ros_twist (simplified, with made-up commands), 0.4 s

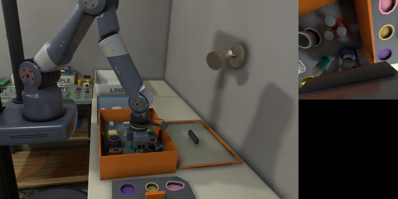R 408 -210 46, -1 0 -100, 0 -100 0, 52. Base. Camera 269 -869 533, 23 90 -36, 97 -22 7

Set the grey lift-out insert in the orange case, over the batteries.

twist: {linear: {x: 0.002, y: -0.004, z: 0.105}, angular: {x: 0.00, y: 0.00, z: 0.00}}
gripper: {position: 0.052}
cmd_vel: {linear: {x: 0.000, y: 0.000}, angular: {z: 0.000}}
